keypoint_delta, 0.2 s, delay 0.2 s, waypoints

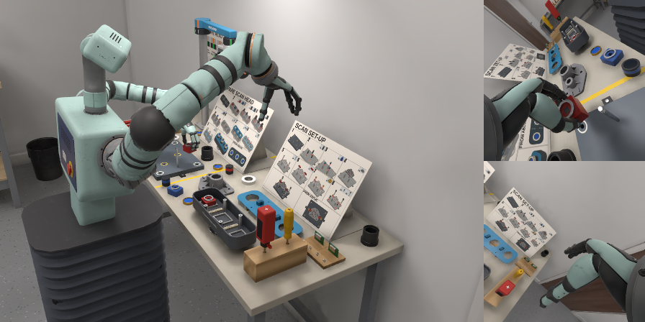R 97 422 1089, 0 100 1, 87 0 50, 81, tips 13 -10 103, 18 89 104, 3 90 105. L -209 827 1752, -1 100 1, -72 -1 69, 36, tips 13 -13 105, 18 -61 105, 4 -62 105. Base. Camera 1746, 1 46 89, 100 -1 0

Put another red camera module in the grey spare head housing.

R501501501500500498500500498t500500500i500500500m500500500 L499478493504501480496500518t502473493i500518495m500511497 B501501501
